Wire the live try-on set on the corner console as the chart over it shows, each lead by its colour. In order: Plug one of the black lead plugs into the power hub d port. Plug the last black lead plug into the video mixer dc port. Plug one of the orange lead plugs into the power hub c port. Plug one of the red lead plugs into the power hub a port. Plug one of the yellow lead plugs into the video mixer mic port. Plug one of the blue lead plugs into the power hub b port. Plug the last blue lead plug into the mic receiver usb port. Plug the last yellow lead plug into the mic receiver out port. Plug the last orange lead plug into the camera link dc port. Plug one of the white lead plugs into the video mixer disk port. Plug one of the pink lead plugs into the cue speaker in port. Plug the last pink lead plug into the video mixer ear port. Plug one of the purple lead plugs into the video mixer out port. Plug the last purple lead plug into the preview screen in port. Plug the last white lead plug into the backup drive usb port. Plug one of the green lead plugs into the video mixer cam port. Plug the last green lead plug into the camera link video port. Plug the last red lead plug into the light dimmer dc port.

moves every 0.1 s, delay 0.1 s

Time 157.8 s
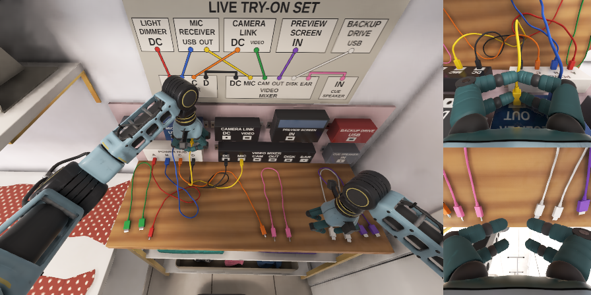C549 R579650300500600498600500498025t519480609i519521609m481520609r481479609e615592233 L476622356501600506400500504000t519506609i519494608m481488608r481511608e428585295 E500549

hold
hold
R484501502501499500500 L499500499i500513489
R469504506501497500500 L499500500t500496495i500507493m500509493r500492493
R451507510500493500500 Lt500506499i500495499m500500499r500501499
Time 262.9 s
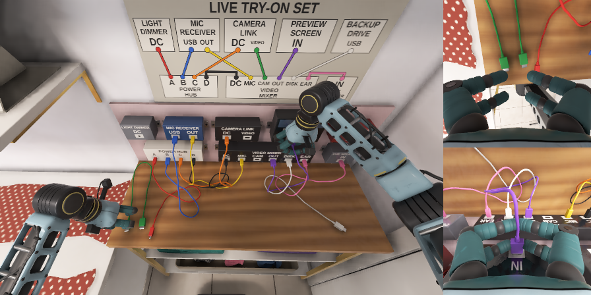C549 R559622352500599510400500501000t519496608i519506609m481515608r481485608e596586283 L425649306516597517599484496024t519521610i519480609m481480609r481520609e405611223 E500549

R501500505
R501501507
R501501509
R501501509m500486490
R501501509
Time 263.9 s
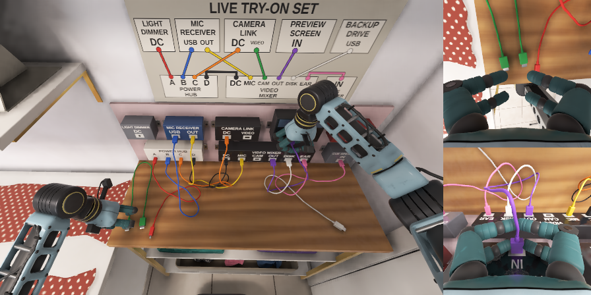C549 R559623355500599511400500501000t519496608i519506609m481515608r481485608e595585285 L425649306516597517599484496024t519521610i519480609m481480609r481520609e405611224 E500549

R500499496
R500499495
R500499495
hold
hold
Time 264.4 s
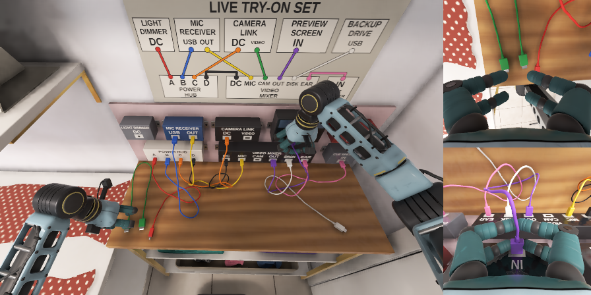C549 R559623353500599510400500502000t519496608i519506609m481515608r481485608e596585282 L425649305516597516599484496024t519521610i519480609m481480609r481520609e405611222 E500549

hold
R500499498
R500499501
R500500503
R500500504
R500501506
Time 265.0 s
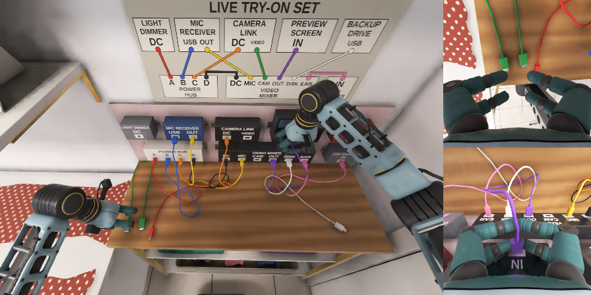C549 R559623354500599510400500501000t519496608i519506609m481515608r481485608e596585283 L425649305516597517599484496024t519521610i519480609m481480609r481520609e405611222 E500549

R500502507
R500503507
hold
hold
R501501506
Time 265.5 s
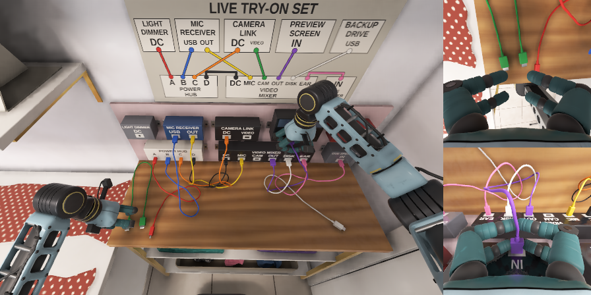C549 R559623356500599511400500501000t519496608i519506609m481515608r481485608e595585285 L425648306516597517599484496024t519521610i519480609m481480609r481520609e405611224 E500549

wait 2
R500499503
R500499499
R500499497
R500499496
hold
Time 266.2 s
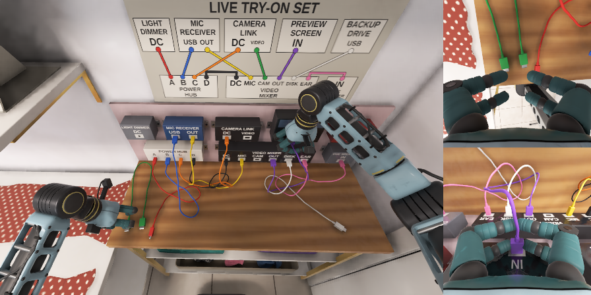C549 R559623354500599511400500502000t519496608i519506609m481515608r481485608e595585283 L425649306516597516599484496024t519521610i519480609m481480609r481520609e405611223 E500549

hold
hold
R500499500
R500499503
R500500505
R500501507
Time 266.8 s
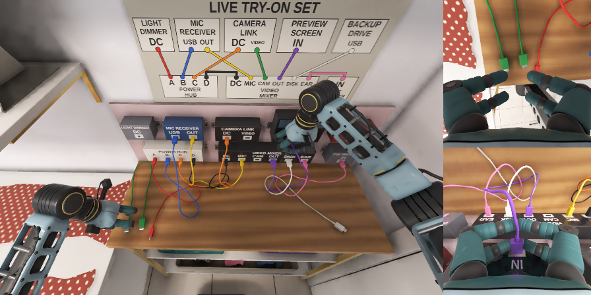C549 R559623353500599510400500501000t519496608i519506609m481515608r481485608e596585283 L425649305516597516599484496024t519521610i519480609m481480609r481520609e405611222 E500549

hold
hold
R501500503
R501499500
hold
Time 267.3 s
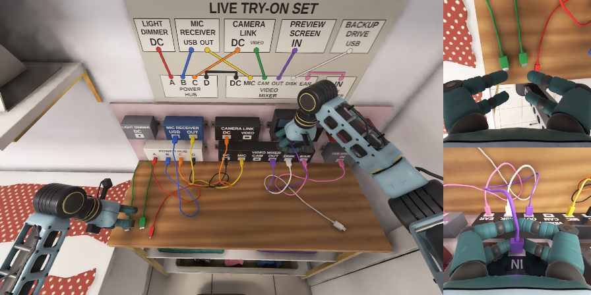C549 R559623355500599511400500501000t519496608i519506609m481515608r481485608e595585285 L425649306516597517599484496024t519521610i519480609m481480609r481520609e405611224 E500549

R500499500
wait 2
R500499500i500486488
R500499499t500503495i500492492m500490493r500510493
Rt500491499i500505498m500500498r500501498
R500498499t500487500i500515500m500506501r500494501
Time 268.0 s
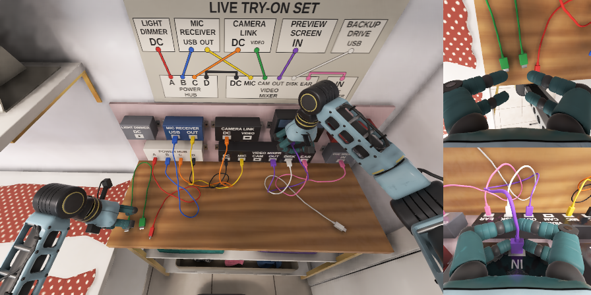C549 R559623354500599510400500501000t519496608i519506609m481515608r481485608e595585283 L425649306516597516599484496024t519521610i519480609m481480609r481520609e405611223 E500549

Rt500486501i500517501m500507501r500493501
R500499499t500489501i500515501m500507501r500493501
Rt500494501i500507501m500504501r500496501
R500499498i500502500m500501500r500499500
hold
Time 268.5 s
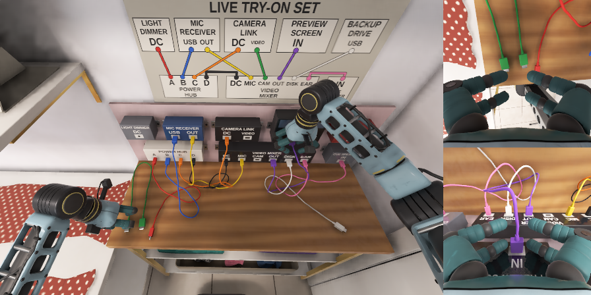C549 R559622353500599510400500502028t519479609i519523609m481522609r481477609e596585283 L425649305516597516599484496024t519521610i519480609m481480609r481520609e405611222 E500549

R500498499i500499500
R500493497
R500486493
R500477480503500500500
R500473465506501500500e525495482
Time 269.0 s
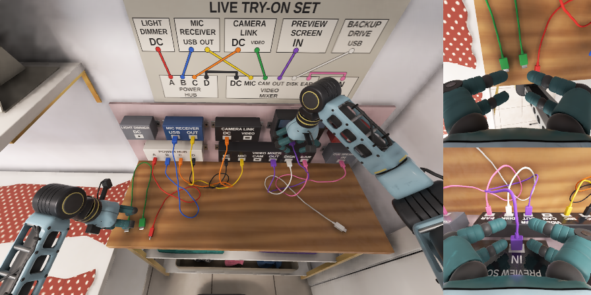C549 R559620352500599510400500501028t519478609i519522609m481522609r481477609e596585283 L425649305516597516599484496024t519521610i519480609m481480609r481520609e405611222 E500549

R499480450507507501500e534494472
R498490440507515501500e535497466
R496502438506523503500
R496508441506528504500
R497513447503532505500
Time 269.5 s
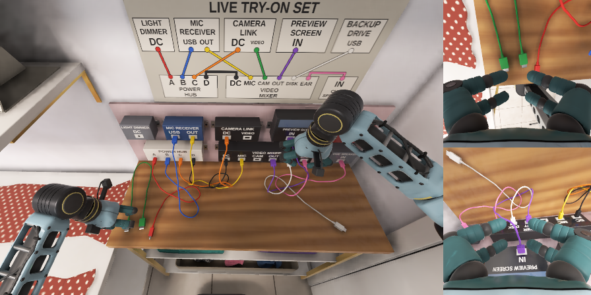C549 R558614332502598521402498519028t519478609i519522609m481522609r481477609e608584272 L425649306516597516599484496024t519521610i519480609m481480609r481520609e405611223 E500549

R498516451501534506500
R502519456499535506500
R505521461498536506500
R511523467495536506500
R516524472493536506500
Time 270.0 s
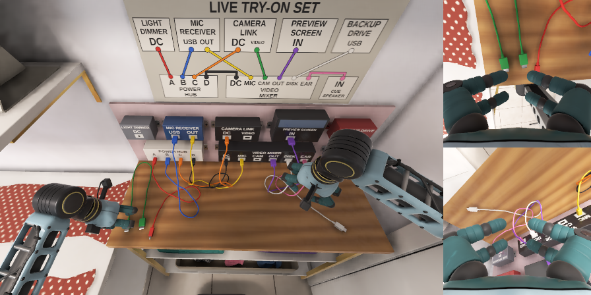C549 R558621314505598521423490563028t519478609i519522609m481522609r481477609e614586259 L425649306516597516599484496024t519521610i519480609m481480609r481520609e405611223 E500549

R521524478490536505500
R525525484489536505500
R529525490490536504500
R532524494492537503500
R533524497495537502500
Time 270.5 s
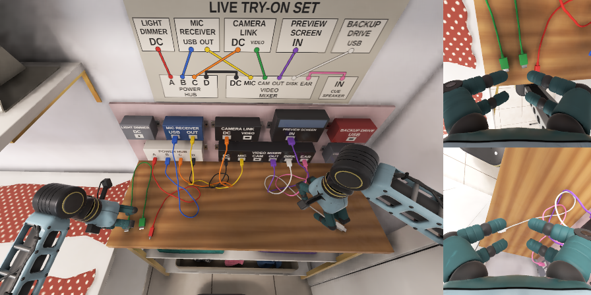C549 R567632306505600505465497594028t519478609i519522609m481522609r481477609e618584250 L425649306516597516599484496024t519521610i519480609m481480609r481520609e405611223 E500549

R535524499497536502500
R536526502499536501500
R538527503500535501500e505494485
R539529505500535501500
R538533506501535501500
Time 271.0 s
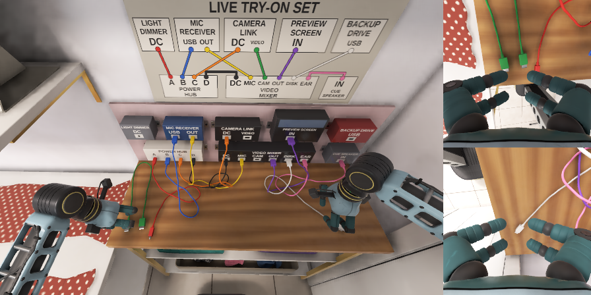C549 R582643307503600499517500599028t519478609i519522609m481522609r481477609e621581243 L425649306516597516599484496024t519521610i519480609m481480609r481520609e405611223 E500549

R535539507501534500500
R530544507501532500500
R521543506501525500500
R512538505501519500500
R505525503
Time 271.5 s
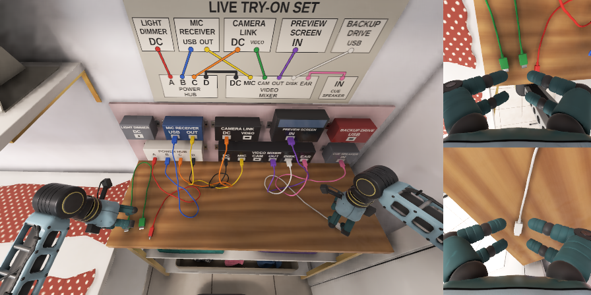C549 R595659309501600498558501581028t519478609i519522609m481522609r481477609e619585240 L425648306516597516599484496024t519521610i519480609m481480609r481520609e405611223 E500549

R501512501501505500500
hold
hold
hold
R499506498501503499500
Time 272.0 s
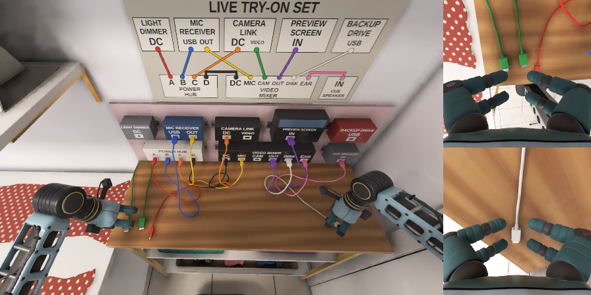C549 R596664310501600499564500577028t519478609i519522609m481522609r481477609e617589240 L425648306516597516599484496024t519521610i519480609m481480609r481520609e405611223 E500549

R499513498501505499500
R499516497
R500515499
R500512499
R500509499
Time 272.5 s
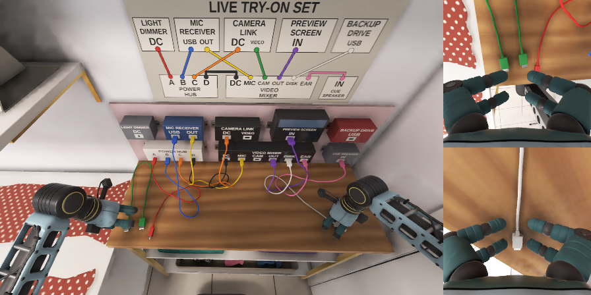C549 R596669310502600499567500574028t519478609i519522609m481522609r481477609e616591240 L425648306516597516599484496024t519521610i519480609m481480609r481520609e405611223 E500549

hold
hold
hold
hold
R499501500e489515494
Rt500499501e477530487
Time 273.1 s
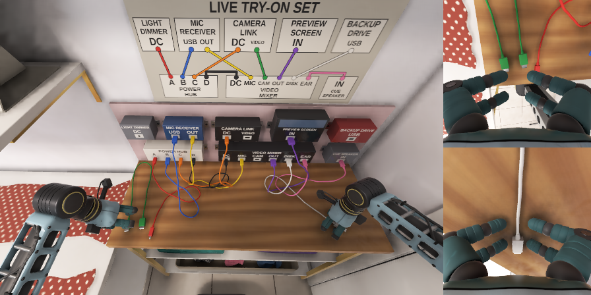C549 R596671310501600499567499574027t519479609i519522609m481522609r481477609e615592240 L425649306516597516599484496024t519521610i519480609m481480609r481520609e405611223 E500549

Re465542483
R501500498e457545483
R501500498500501499500e451544487
Re446541491
Re441537497
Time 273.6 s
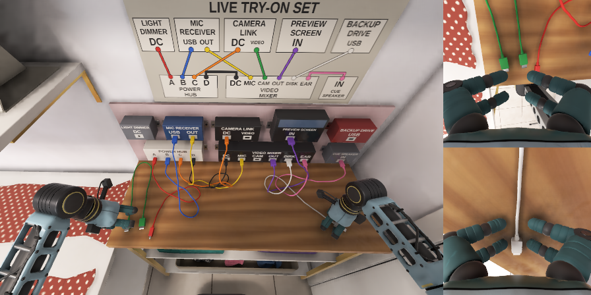C549 R596671310501600500567500574028t519478609i519522609m481522609r481477609e602607235 L425649306516597516599484496024t519521610i519480609m481480609r481520609e405611223 E500549

R500501497e438532502
R500501497e437527507
Re438521512
Re453513511
R499501497
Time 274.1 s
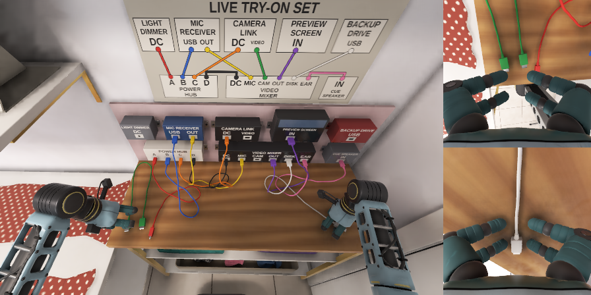C549 R596671310500600500567499574028t519478609i519522609m481522609r481477609e578620236 L425649306516597516599484496024t519521610i519480609m481480609r481520609e405611223 E500549

hold
hold
Rt500498501
hold
Rt500502501i500497500m500497500r500503500
Rt500504500i500495500m500495500r500505500
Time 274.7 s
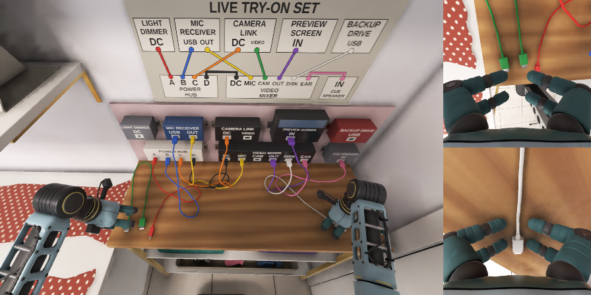C549 R596671310501600500567499574027t519479609i519522609m481522609r481477609e571621237 L425649306516597516599484496024t519521610i519480609m481480609r481520609e405611223 E500549

R501502499t500505500
Rt500505500i500495500m500495500r500505500
R501503500t500504500i500495500m500495500r500505500
Rt500504501
R500501499t500504501i500496501m500495501r500504501
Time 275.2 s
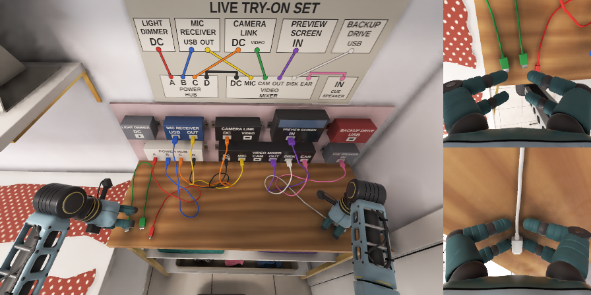C549 R596671310502600500567499574013t519485608i519515608m481515609r481484608e572621238 L425649306516597516599484496024t519521610i519480609m481480609r481520609e405611223 E500549

Rt500504501i500496501m500501501r500499501
R501500499t500504501i500496501m500501500
Rt500505500i500495500
R501500499t500505500i500495500
R500498499t500505500i500495500
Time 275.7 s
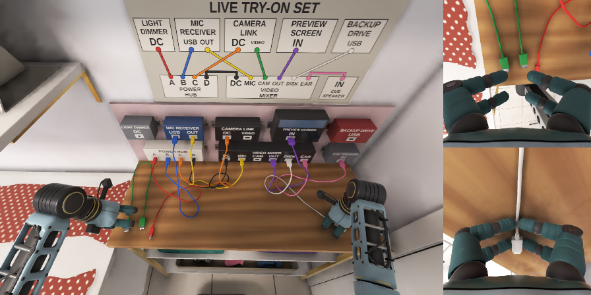C549 R596671310502600500567499574001t519492609i519509609m481516609r481484609e572621237 L425649306516597516599484496024t519521610i519480609m481480609r481520609e405611223 E500549

R500496499t500505500i500495500
R500493499t500505500i500494500
R500489499500499500500t500502497i500496497m500497498r500503498
R502481496499493500500t500507493i500490491m500490494r500510494
R505474493499486500500t500511490i500485486m500485490r500516490
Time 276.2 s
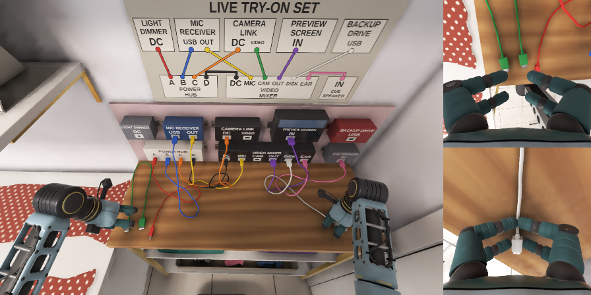C549 R596669310502600500567499574000t519494611i519508611m481515609r481484609e572621237 L425649306516597516599484496024t519521610i519480609m481480609r481520609e405611223 E500549

R514471487502477499500t500512490i500483485m500484489r500516489
R524471482504471499500i500484486
R531472480504467498500
R532471481503465498500
R529468487503464497500
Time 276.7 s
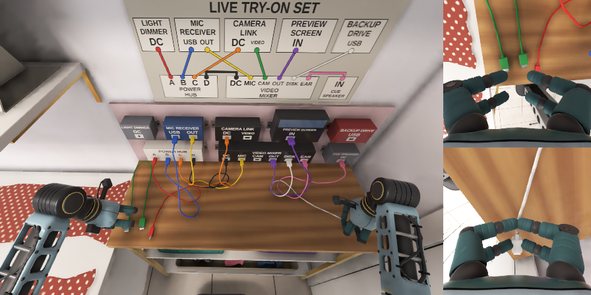C549 R604657304503600504536495593000t519495610i519507609m481513608r481486608e579619231 L425649306516597516599484496024t519521610i519480609m481480609r481520609e405611223 E500549

R523465494505464497500
R517463500506463496500
R511462505507463495500
R507463510506463495500e534479497
R503464514504463495500e545469501
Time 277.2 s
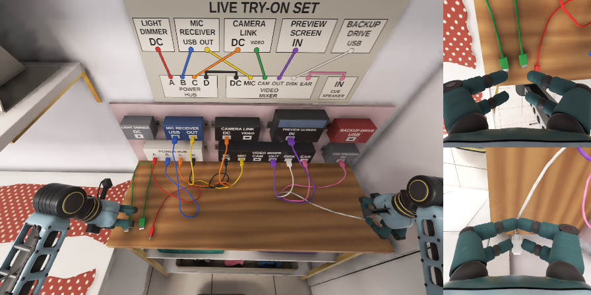C549 R612642303504599514484487598000t519495610i519507609m481513608r481486608e592613225 L425649306516597516599484496024t519521610i519480609m481480609r481520609e405611223 E500549

R499467518501463495500e546465508
R497470521500464494500e542464514
R495473525500464494500e538463519
R493476528500464494500e532466523
R492479531500464495500
